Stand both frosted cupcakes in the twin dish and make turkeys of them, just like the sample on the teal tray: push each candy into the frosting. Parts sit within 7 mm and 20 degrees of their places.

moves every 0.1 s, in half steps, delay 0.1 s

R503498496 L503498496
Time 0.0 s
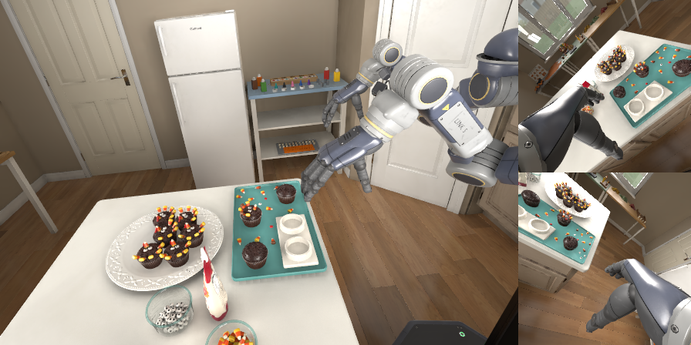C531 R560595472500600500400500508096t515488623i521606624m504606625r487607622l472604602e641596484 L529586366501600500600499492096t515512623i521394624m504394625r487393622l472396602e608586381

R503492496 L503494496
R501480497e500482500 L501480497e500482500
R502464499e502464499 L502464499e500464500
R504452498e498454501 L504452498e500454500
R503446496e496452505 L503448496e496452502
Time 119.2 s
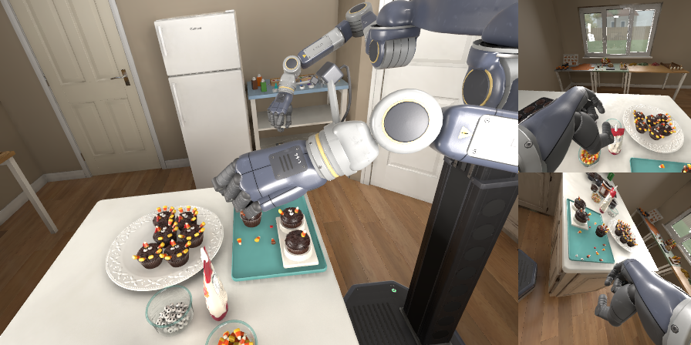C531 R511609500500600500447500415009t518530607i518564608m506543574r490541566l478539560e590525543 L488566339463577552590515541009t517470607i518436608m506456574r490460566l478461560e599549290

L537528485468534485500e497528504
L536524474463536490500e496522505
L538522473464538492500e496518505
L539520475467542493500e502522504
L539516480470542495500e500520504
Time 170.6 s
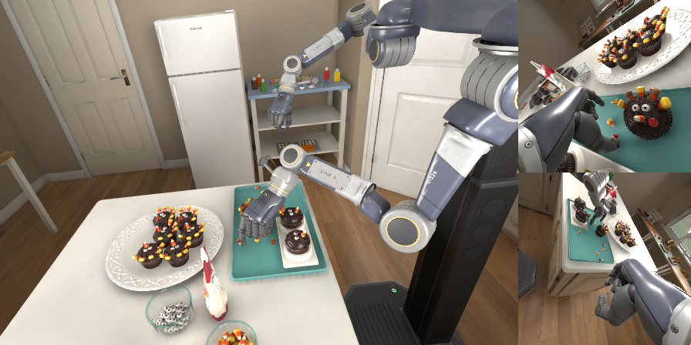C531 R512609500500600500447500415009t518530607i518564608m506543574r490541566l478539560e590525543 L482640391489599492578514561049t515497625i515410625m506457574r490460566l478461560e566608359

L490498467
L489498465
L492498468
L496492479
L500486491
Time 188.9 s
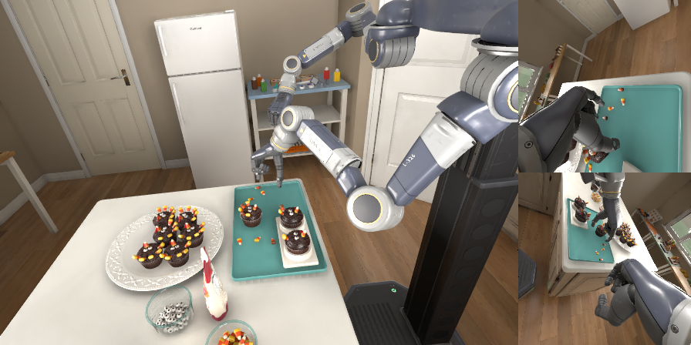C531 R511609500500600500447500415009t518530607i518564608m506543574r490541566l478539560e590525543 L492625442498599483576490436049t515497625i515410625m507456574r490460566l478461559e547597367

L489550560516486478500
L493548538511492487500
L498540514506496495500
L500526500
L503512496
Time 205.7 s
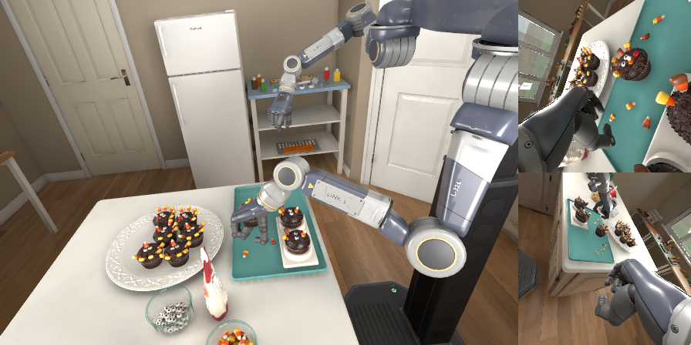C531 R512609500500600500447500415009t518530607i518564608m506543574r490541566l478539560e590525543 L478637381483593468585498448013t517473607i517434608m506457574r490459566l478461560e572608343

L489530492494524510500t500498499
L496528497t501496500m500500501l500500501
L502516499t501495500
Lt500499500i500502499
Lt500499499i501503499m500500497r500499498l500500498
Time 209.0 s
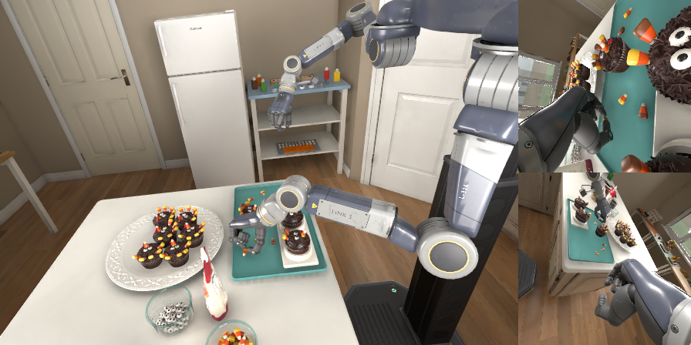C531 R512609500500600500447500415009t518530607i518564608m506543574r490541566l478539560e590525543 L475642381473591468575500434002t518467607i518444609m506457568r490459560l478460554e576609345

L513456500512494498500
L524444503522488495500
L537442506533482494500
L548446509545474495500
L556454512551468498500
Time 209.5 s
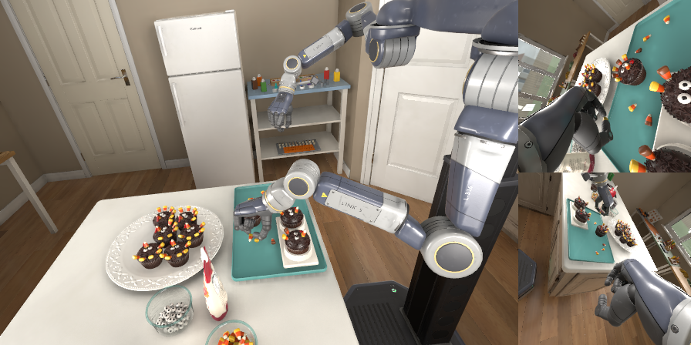C531 R511609500500600500447500415009t518530607i518564608m506543574r490541566l478539560e590525543 L482629384478597489584512447002t518467607i518444609m506457568r490459560l478460554e581611348

L562466511553466502500
L565478511555464505500
L565486511554460508500
L563498508551460512500
L559510505545462513500
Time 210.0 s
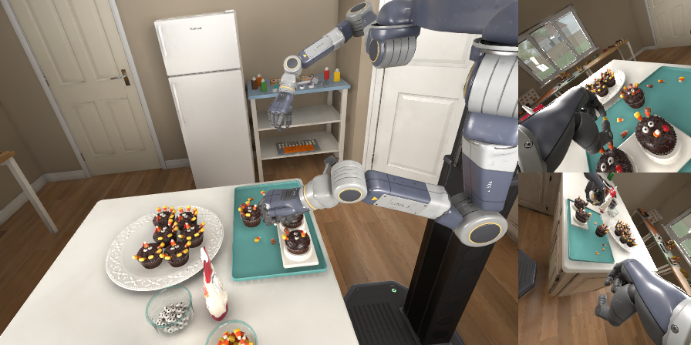C531 R512609500500600500447500415009t518530607i518564608m506543574r490541566l478539560e590525543 L499623389469591528593535491002t518467607i518444609m506457568r490459560l478460554e611612375

L550520496535468511500e595452586
L535528489523478509500e566466531
L520530483511488503500e536484499
L511524483
L505514488
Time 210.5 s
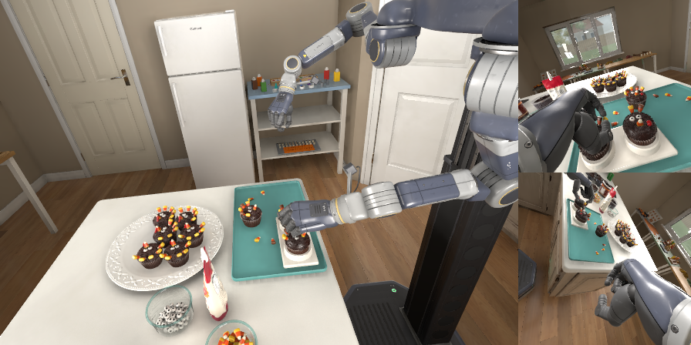C531 R512609500500600500447500416009t518530607i518564608m506543574r490541566l478539560e590525543 L506629387457582538590540515002t518467607i518444609m506457568r490459560l478460554e627605385

hold
hold
hold
hold
hold
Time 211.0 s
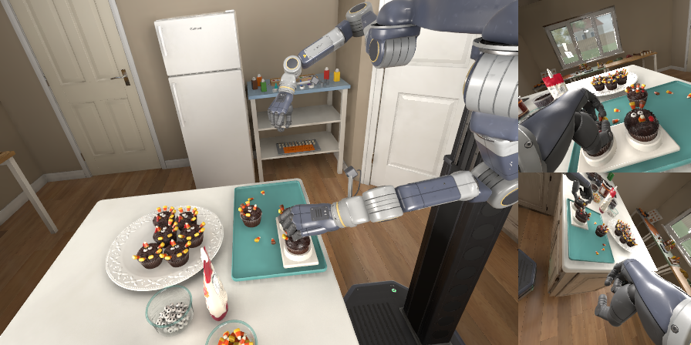C531 R512609500500600500447500416009t518530607i518564608m506543574r490541566l478539560e590525543 L506630387457582538590540515002t518467607i518444609m506457568r490459560l478460554e627605385

hold
hold
hold
hold
hold
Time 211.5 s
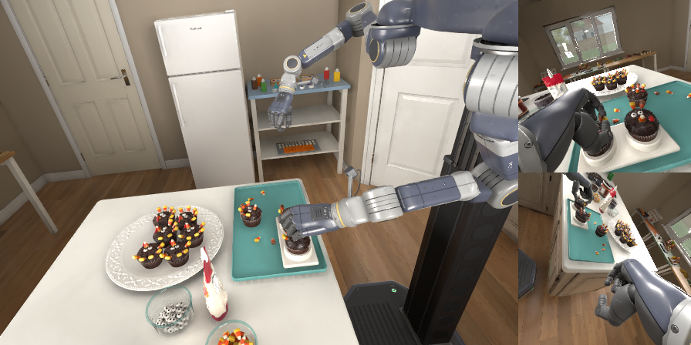C531 R512609500500600500447500415009t518530607i518564608m506543574r490541566l478539560e590525543 L506630387457582538590540515002t518467607i518444609m506457568r490459560l478460554e627605385

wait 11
Lt500498499i501503499
Lt500499500i500501500
Lt500501500i500499500
Lt500503500i499497499
Lt500504500i499496499
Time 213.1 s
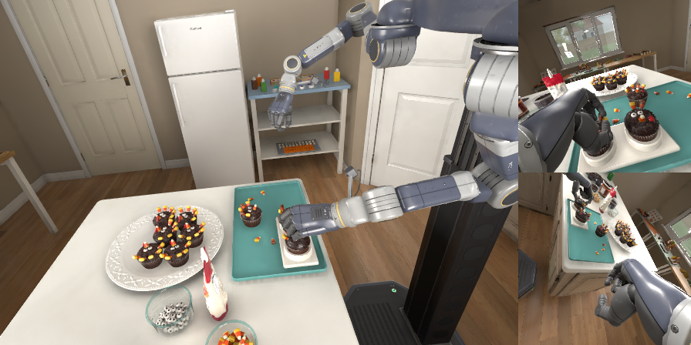C531 R512609500500600500447500415009t518530607i518564608m506543574r490541566l478539560e590525543 L506630387457582538590540515003t518467607i518443609m506457568r490459560l478460554e627605385

Lt500506501i499493500m500500501r500500501l500500501
Lt500502500i499494500m500500502r500500502l500501502
Lm500499503r500500503l501502503
Lt500498499m500500505r500500503l501501503
hold
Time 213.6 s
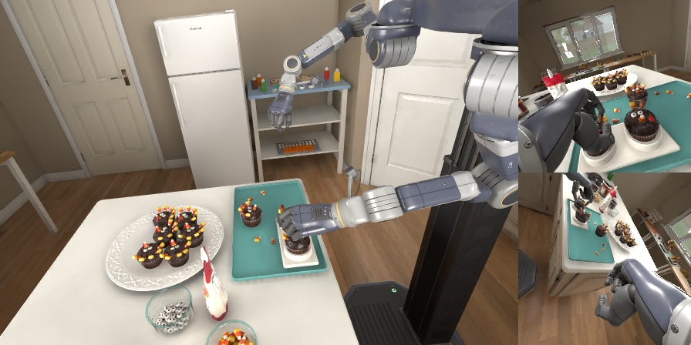C531 R512609500500600500447500415009t518530607i518564608m506543574r490541566l478539560e590525543 L506630387457582538590540515010t518471607i517435608m506456571r490459563l479461557e627605385

L505494497i500501500r500500502l500500502
L509482495r500500502
L510472502497502499500m500500501
L502468526486506494500r500501501
L493470551477508490500
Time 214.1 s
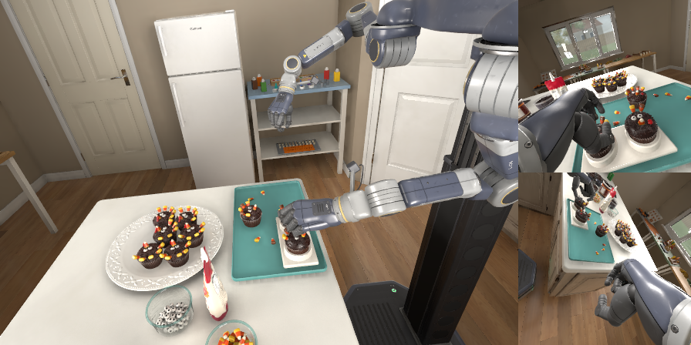C531 R512609500500600500447500415009t518530607i518564608m506543574r490541566l478539560e590525543 L507625389460585535592539511009t518470606i518436608m507457574r490459565l479462559e627605386

L481478567471508488500l500499501
L474488575470508486500e435538453
L478494561477506490500e428540427
L489498540484502495500e438530429
L493498531489502497500e432524423
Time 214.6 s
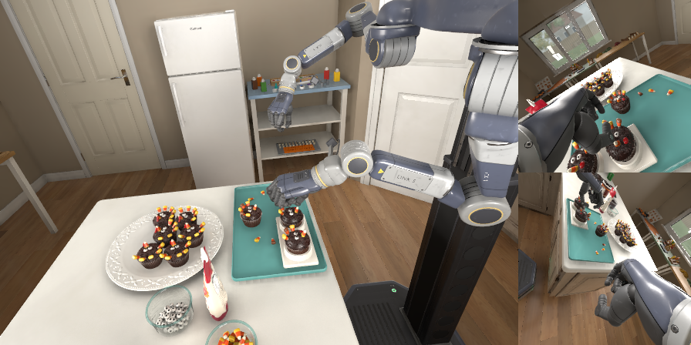C531 R511609500500600500447500415009t518530607i518564608m506543574r490541566l478539560e590525543 L502622404471594516595530498009t518470606i518436608m507457574r490460566l478461560e611613374

L495500530491504496500e411518400
L496506527490504494500e381502375
L495504525490502494500e364484382
L492500524491500496500e382476429
L489502531488502495500
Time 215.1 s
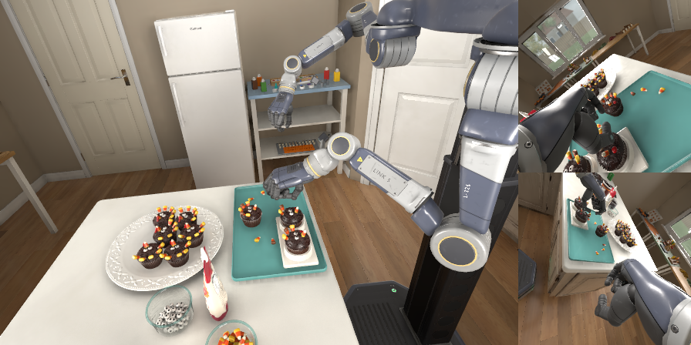C531 R511609500500600500447500415009t518530607i518564608m506543574r490541566l478539560e590525543 L500623411475597506596526494009t518470606i518436608m507457574r490460566l478461560e582612348

L485506549483502493500
L481508564479502491500
L480512574474504489500
L475520585468504487500
L470530594466502486500
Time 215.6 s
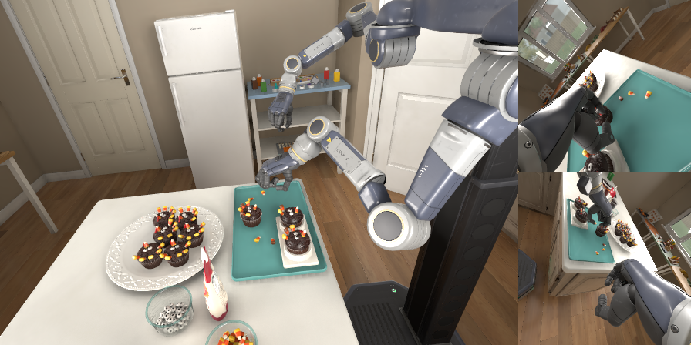C531 R512609500500600500447500416009t518530607i518564608m506543574r490541566l478539560e590525543 L494627428484598485598514487009t518470606i518436608m507457574r490460566l478461560e552600360

L474538593467500488500e431434619
L478544584470500491500e458438619
L482548566476500492500
L488550547481500494500
L496544522
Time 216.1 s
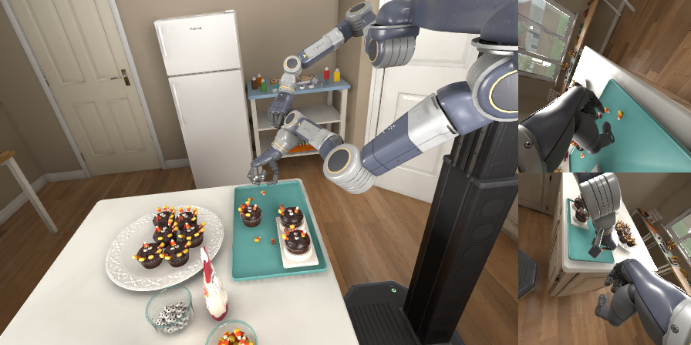C531 R512609500500600500447500416009t518530607i518564608m506543574r490541566l478539560e590525543 L488638448494591459599501487009t518470606i518436608m507457574r490460566l478461560e542585389

L500534504497502499500
L501520497
hold
hold
hold
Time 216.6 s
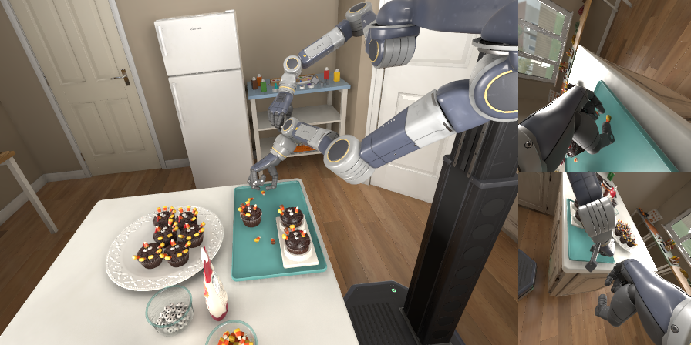C531 R512609500500600500447500415009t518530607i518564608m506543574r490541566l478539560e590525543 L487643449494591458599500486009t518470606i518436608m507457574r490460566l478461560e543585392

hold
L499508498t500495500i501506500
L496516497
L499512498
Li501506500
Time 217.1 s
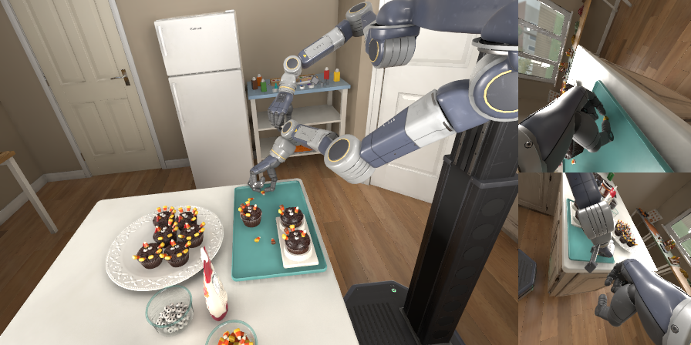C531 R512609500500600500447500415009t518530607i518564608m506543574r490541566l478539560e590525543 L486645449494591458599500486002t518466607i518441608m507457574r490460566l478461560e544585393

Lt500499500
Lt500502499i500501499
Lt500500498i500501498m500500498r500499498l500500498
Lt500498498i500503498m500500497r500500497
L501498497t500497499l501500497
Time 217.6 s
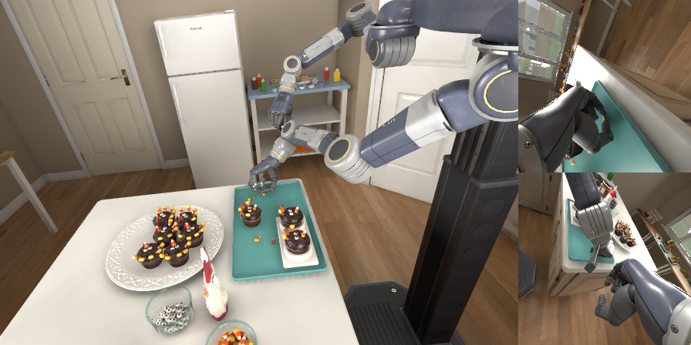C531 R512609500500600500447500415009t518530607i518564608m506543574r490541566l478539560e590525543 L487645449494591458599500486002t517467606i519443607m507457573r490460564l478461559e544585393

L501494497m500500497r500500497
L503488496m500500497l501500498
L503484496l500499498
L502488499r500499499
L502494499
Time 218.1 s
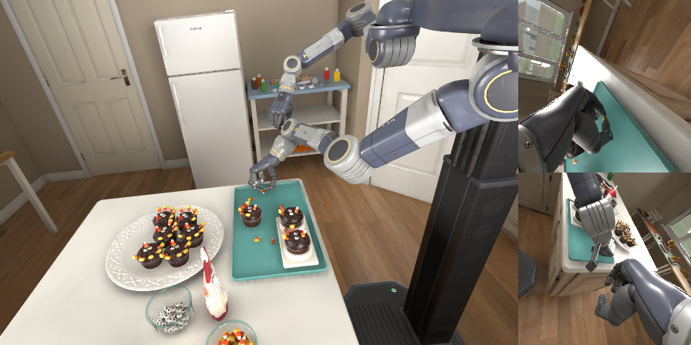C531 R512609500500600500447500415009t518530607i518564608m506543574r490541566l478539560e590525543 L486643449494591458599500486001t517466606i518443608m507457569r490459561l479460555e543585392

hold
hold
L503482494503502501500
L507466487508502503500
L514458470521502505500
L522458455531504508500
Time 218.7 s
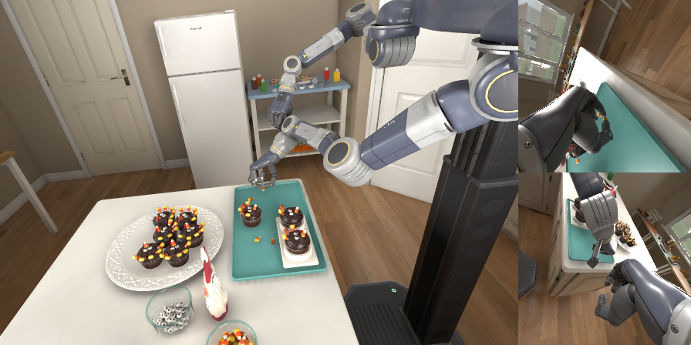C531 R512609500500600500447500415009t518530607i518564608m506543574r490541566l478539560e590525543 L487639448492592462599502484001t517466606i518443608m507457569r491459561l479460555e543588384

L530460441541504510500e528558381
L536464431547504512500e558564377
L537468429549502513500e592568387
L538472430549500513500e624568408
L533478442541498510500i501504498m500500499e627556440
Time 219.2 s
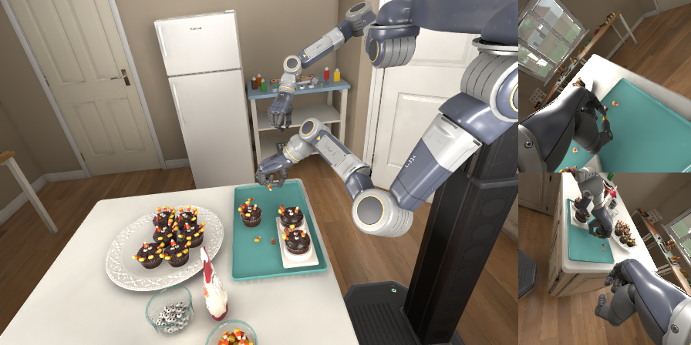C531 R512609500500600500447500415009t518530607i518564608m506543574r490541566l478539560e590525543 L495629433481598503597519486001t517466606i518443608m507457569r491459561l479460555e563606354

L523486458530498509500r499500499l500500499e610538474
L517492468522498507500e604530500
L517494468521498505500e622528531
L517492468521498505500e645520575
L516492467523498506500e655500615
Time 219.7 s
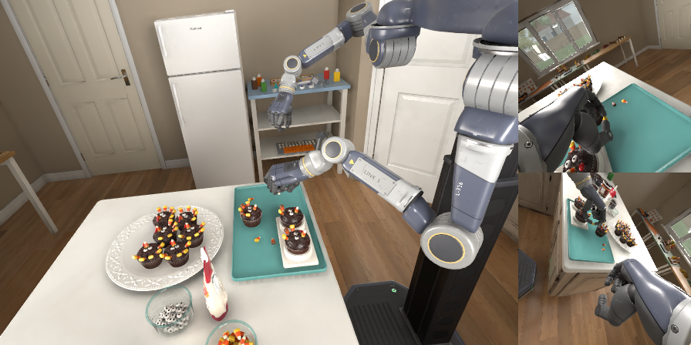C531 R511609500500600500447500416009t518530607i518564608m506543574r490541566l478539560e590525543 L500626423474592528596529494001t517466606i519443608m507457568r490459560l478459554e597615359

L522502459523496506500e638480617
L517498455525494509500e602472587
L521512458519496506500
L516520462513498504500
L510524472
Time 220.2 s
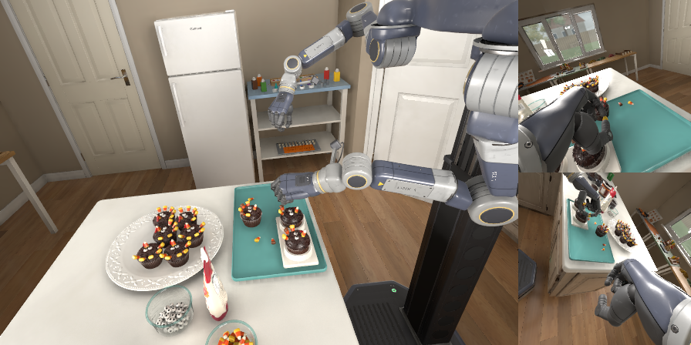C531 R512609500500600500447500416009t518530607i518564608m506543574r490541566l478539560e590525543 L505626414468583545594534503001t517466606i519443608m507457568r490459560l478459554e622609377

L506520481503498501500
L504510491
L504502498500500500500
hold
hold
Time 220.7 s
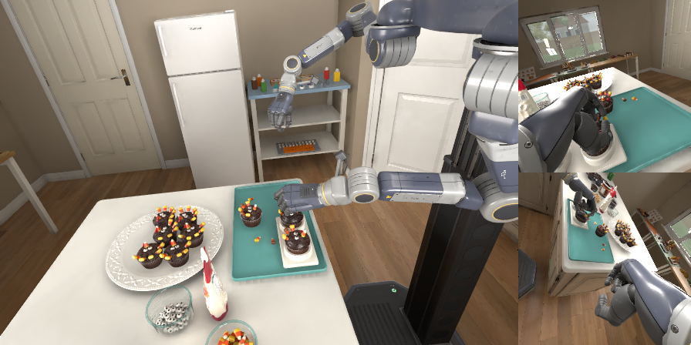C531 R512609500500600500447500415009t518530607i518564608m506543574r490541566l478539560e590525543 L506630411467582547594535505001t517466606i519443608m507457568r490459560l478459554e623609377

hold
hold
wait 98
R495502487502494504500 Lt501499500i500502499
R488508472504488507500 Lt500499500i500501500
R481514456505480509500 Lt500501500i500499500
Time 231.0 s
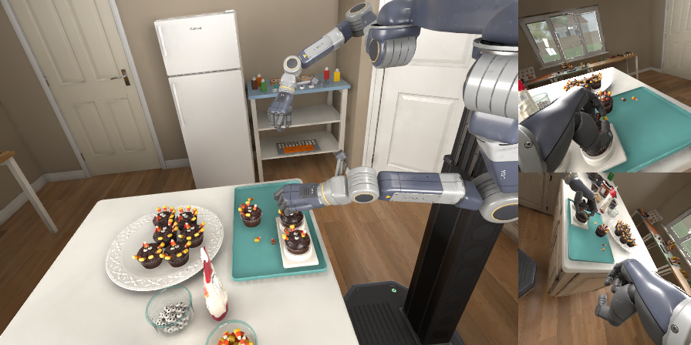C531 R511610498498600501449500414009t518530607i518564608m506543574r490541566l478539560e587526543 L506630411467582547594535505001t518466607i519443608m507457568r490459560l478459554e623609377

R473518444506472512500 L504496498t500503500i500497500
R466522430508466516500 L506484495t500505500i500495500
R461526421508462520500 L508472489499502498500t500505501i499493500m500500501r500500501l500500501
R458528416505460522500 L510466468494510497500t500501500m500500504r500500502l500501502
R458528416505460522500 L512462444491516496500i499497499m500500505r500499503l501501504
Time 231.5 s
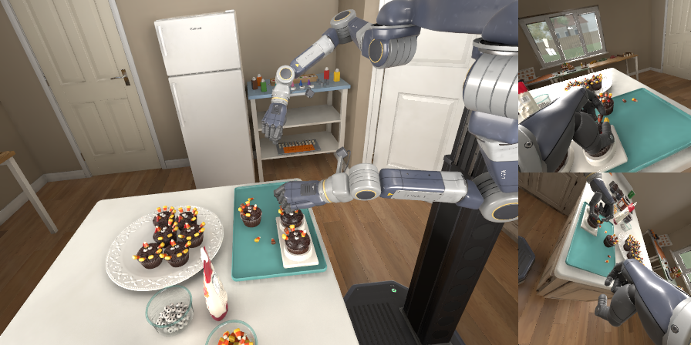C531 R501616481483598504477500403009t518530607i518564608m506543574r490541566l478539560e569533541 L507626410469583546594534503010t518471607i518437609m507457568r490459560l478460555e623609376

R458530416503460523500 L513464421486524494500r500499503l501501503
R458530416500460522500 L513470405483530493500m500500503r500500502l501501503
R456530417498462522500 L513474396480532492500r500500502
R456532419498462522500 L514478393480532492500l500500501
R458534420498460522500 L518480391478532493500r500500502
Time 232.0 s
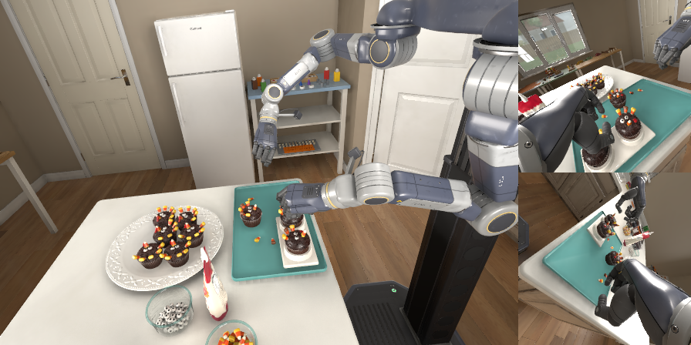C531 R488624458464593495514500401009t518530607i518564608m506543574r490541566l478539560e551548532 L511618386484591539593527475009t518470606i518435608m507457574r490459564l479461559e608614370

R459534422495460521500 L519482389478532493500
R460536424492462520500 L517484390479530495500r500501501
R461540430492464520500 L517486390478530496500
R469542444493470517500 L518486391478530496500
R479540459495476512500 L518486391478530498500e444484428
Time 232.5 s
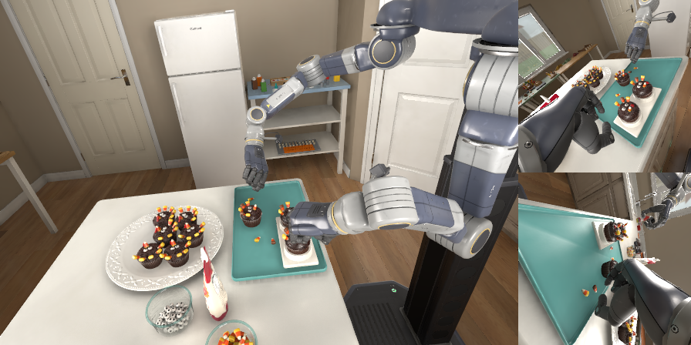C531 R476635437453584475548500412009t518530607i518564608m506543574r490541566l478539560e539566517 L515613356497597523582515445009t518470606i518435608m507457574r490460566l478461559e587614356

R490534476497486506500 L518486396478528500500e458480425
R497528490 L518486400478526500500e480474414
R500514500499500503500 L517488416482522500500e501472411
L515492434485518501500e513474426
R503498501500500500500 L510494454489514501500e510480450
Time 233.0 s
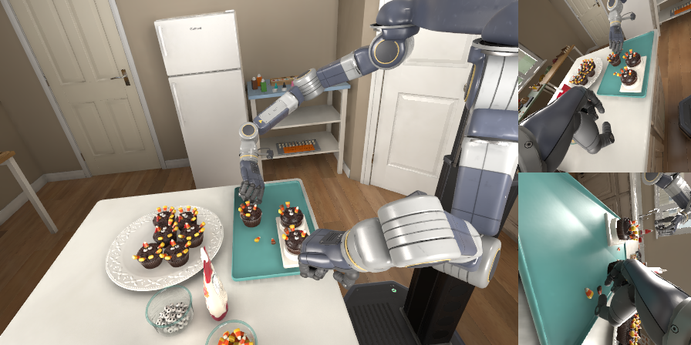C531 R473642432452582468555500417009t518530607i518564608m506543574r490541566l478539560e538572512 L520610330500600505567504426009t518470606i518435608m507457574r490460566l478461559e584608334

L506496472491508500500e506486468
L502498487496504500500
hold
L503498501
hold
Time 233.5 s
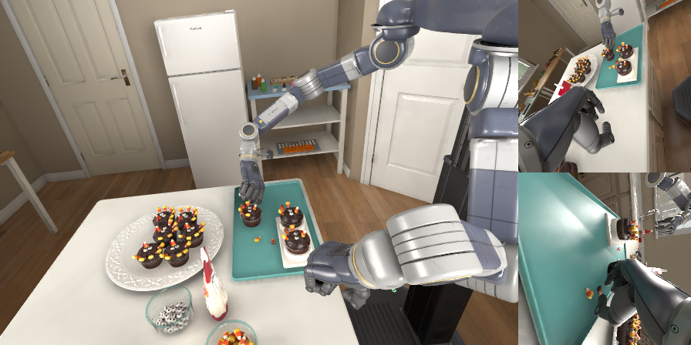C531 R473642432452582468555500417009t518530607i518564608m506543574r490541566l478539560e538572512 L521610324500600500562500422009t518470606i518435608m507457574r490460566l478461559e585606330

hold
hold
L502498504
L500498504
hold
hold
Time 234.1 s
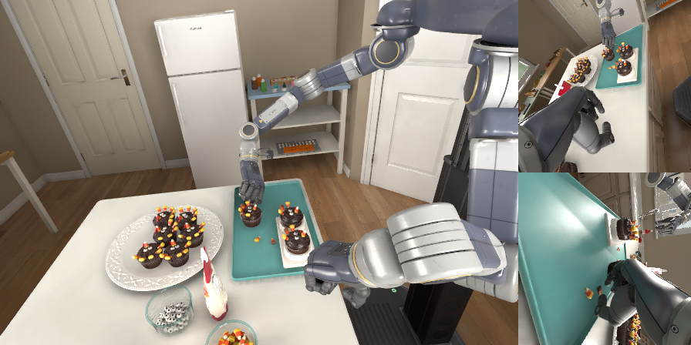C531 R473642432452582468555500417009t518530607i518564608m506543574r490541566l478539560e538572512 L521610324500600500562500422009t518470606i518435608m507457574r490460566l478461559e585606330

hold
R504508500t500505500i501495500
R507518496
R505514497
Ri500495500
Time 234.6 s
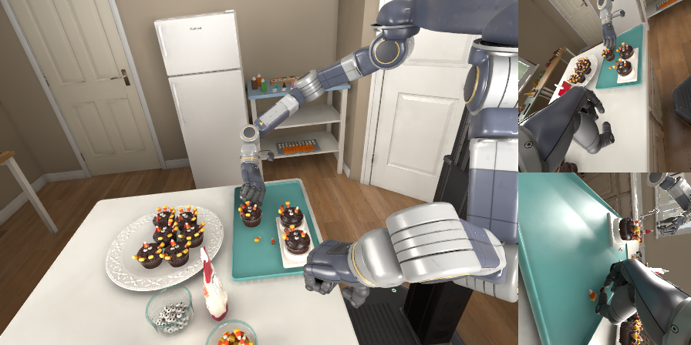C531 R474645432452582468555500417002t518534607i518560608m506543574r490541566l478539560e538573511 L521610324500600500562500422009t518470606i518435608m507457574r490460566l478461559e585606330

Ri500495500
Rt499501500i500495500
Rt500499499i500499499
Rt500501498m500500498r500500498l501500498
R503498501t501503498i501497498m500500497r500500497
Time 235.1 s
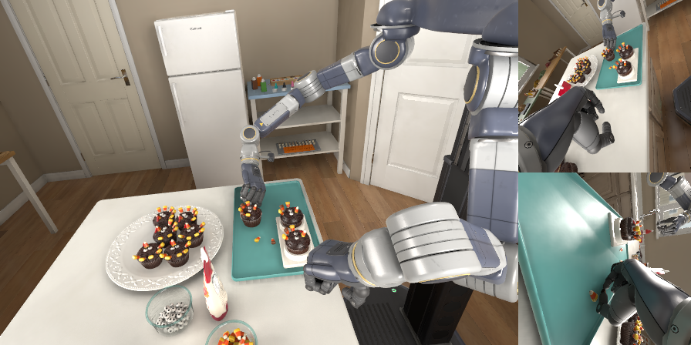C531 R474645432452582468555500417002t517534606i518557608m506543574r490541565l479539559e538573511 L521610324500600500562500422009t518470606i518435608m507457574r490460566l478461559e585606330

R503496501m500500497l501500497
R503488501m500500497r500500497
R503484501t500503499i500497499m500500497l500501498
R503488501
Rl500501499
